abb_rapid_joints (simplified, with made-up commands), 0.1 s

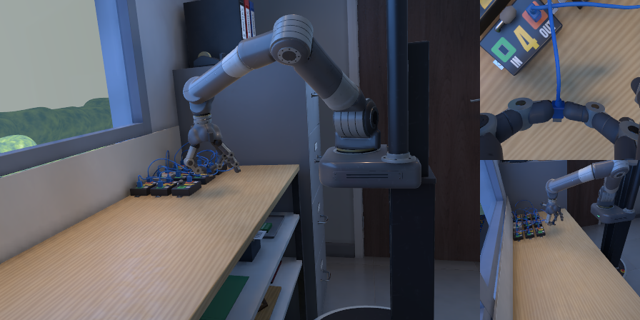R joints -71 51 -80 110 -109 -76 -50, 553 88 81, 4 -12 -99, -71 -70 6, 9, tips 0 -19 156, 30 98 175, 0 13 160, -30 95 176. Torso joints 707. Base. Camera -11 1330 378, 33 -92 -19, -94 -32 -9
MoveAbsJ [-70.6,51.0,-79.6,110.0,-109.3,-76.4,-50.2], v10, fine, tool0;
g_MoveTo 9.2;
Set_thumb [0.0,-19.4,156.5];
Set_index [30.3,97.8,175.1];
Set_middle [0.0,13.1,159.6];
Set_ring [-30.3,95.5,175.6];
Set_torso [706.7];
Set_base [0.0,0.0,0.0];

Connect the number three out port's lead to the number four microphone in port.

MoveAbsJ [-76.5,60.5,-84.6,108.3,-110.3,-71.8,-36.9], v400, fine, tool0;
g_MoveTo 0.0;
Set_thumb [0.0,0.1,145.0];
Set_index [30.3,95.0,176.1];
Set_middle [0.0,-19.4,135.1];
Set_ring [-30.3,93.9,176.4];
